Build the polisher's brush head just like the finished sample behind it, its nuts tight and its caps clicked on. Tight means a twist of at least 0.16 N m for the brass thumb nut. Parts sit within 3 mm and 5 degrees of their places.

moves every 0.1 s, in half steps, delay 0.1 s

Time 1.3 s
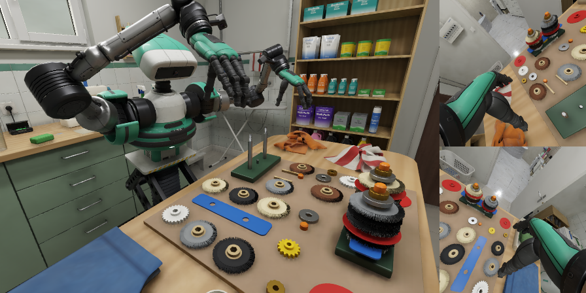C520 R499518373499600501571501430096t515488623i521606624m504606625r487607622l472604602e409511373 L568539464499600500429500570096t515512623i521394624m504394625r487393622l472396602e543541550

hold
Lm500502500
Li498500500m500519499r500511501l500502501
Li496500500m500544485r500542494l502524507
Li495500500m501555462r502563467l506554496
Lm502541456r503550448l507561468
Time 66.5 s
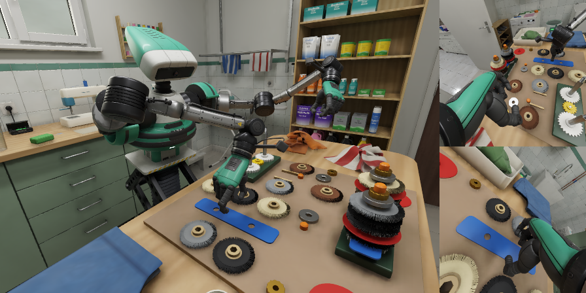C520 R505594375498600504438502422034t515513610i515581612m506543574r490540566l479539560e442521382 L584548443458591497494500600024t517480606i517426608m506456574r490460566l479461560e551546515

R504532497
R500516500
hold
hold
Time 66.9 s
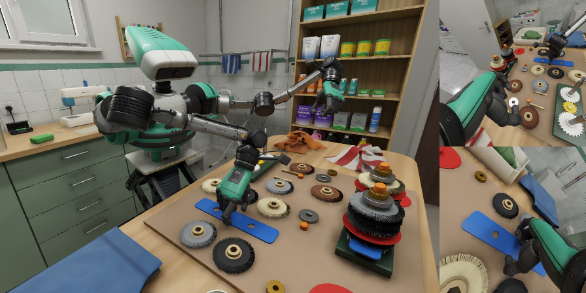C520 R506600374499600504438502422034t515513610i515581612m506543574r490540566l479539560e443524382 L585548443458591497494500600024t517480606i517426608m506456574r490460566l479461560e551546515

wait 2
R500502500
R500504500500498500500
R500506500
R500506500
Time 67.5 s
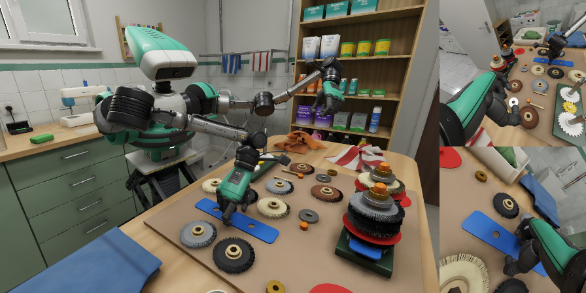C520 R506601374499600504439502421034t515513610i515581612m506543574r490540566l479539560e443524382 L584548443458591497494500600024t517480606i517426608m506456574r490460566l479461560e551546515

R500508500
R500506500
R500498500
hold
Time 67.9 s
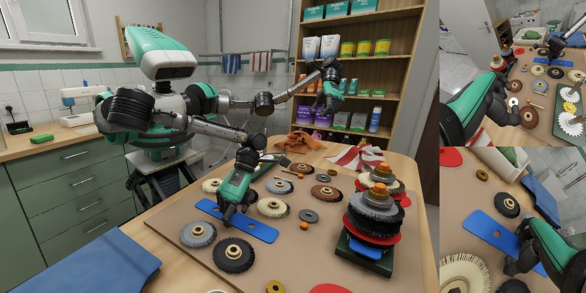C520 R506602374499600503439502421034t515513610i515581611m506543574r490540566l479539560e443525382 L584548443458591497494500600024t517480606i517426608m506456574r490460566l479461560e551546515

hold
hold
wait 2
R497502501
Rt501503497i501497496
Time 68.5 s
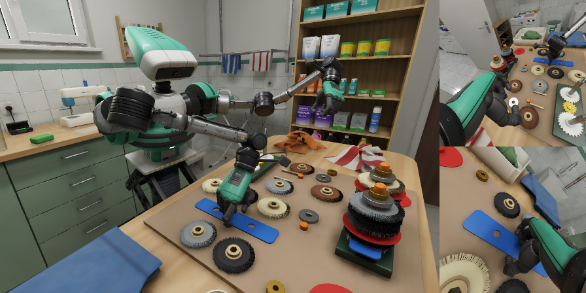C520 R506602374499600503439502421034t515513610i515581611m506543574r490540566l479539560e443525382 L584548443458591497494500600024t517480606i517426608m506456574r490460566l479461560e551546515

R499502502t501505496i501495496
R500502500
R500502500t500504499i499501501
R500502500t500505499i500494499m500500499r500500499l500500499
Rt501511498i502488496m500500497r500500497l501500497
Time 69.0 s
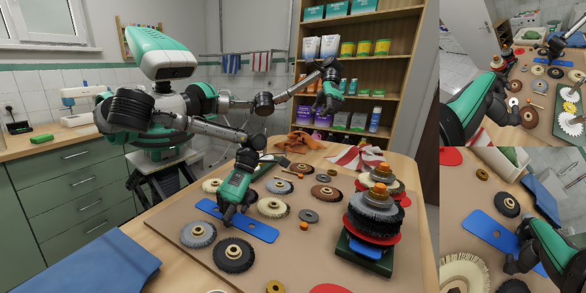C520 R506602374499600503439502421030t516516607i516579609m506543574r490540566l479539560e443525382 L584548443458591497494500600024t517480606i517426608m506456574r490460566l479461560e551546515

Rt501516497i503482494
Rm500500497r500500497l501501497
Rt501517495i503482493m500500497r500500497l501500497
R500500500m500500497r500500497
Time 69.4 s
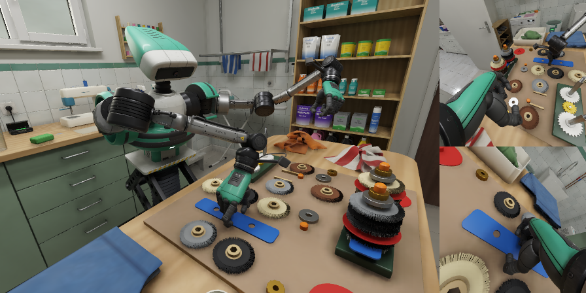C520 R506602374499600504439502421030t516516608i516579608m506544570r490540562l479540556e443525382 L584548443458591497494500600024t517480606i517426608m506456574r490460566l479461560e551546515

R500498500m500500497r500500497l500500498
R500496500
R500494500m500500497r500501497l500500498
R500494500
